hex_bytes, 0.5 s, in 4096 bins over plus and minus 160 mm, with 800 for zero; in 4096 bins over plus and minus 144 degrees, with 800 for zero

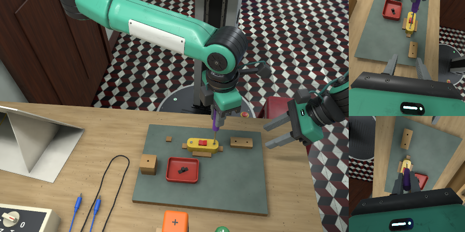R 84 545 444, 0 100 0, 33 0 -95, 16. L 222 599 427, -66 75 8, 12 0 99, 46. Camera 700, -3 77 64, 100 4 0

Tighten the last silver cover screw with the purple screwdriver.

7FE81280B8037FCB8DFF580080080080080080093D
